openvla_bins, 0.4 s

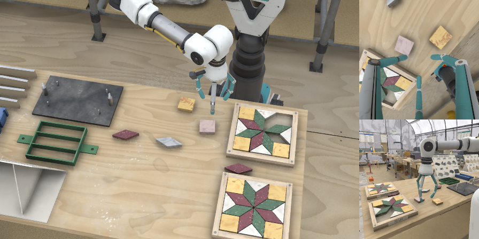R 119 -62 1786, 1 62 79, 12 -78 61, 76, tips 0 -44 200, 38 22 200, -38 22 199. Base. Camera 1446, -1 -61 -79

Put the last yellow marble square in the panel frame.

73 118 151 128 137 141 111 128 128 128 128 128 128 128 128 128 128 128 128
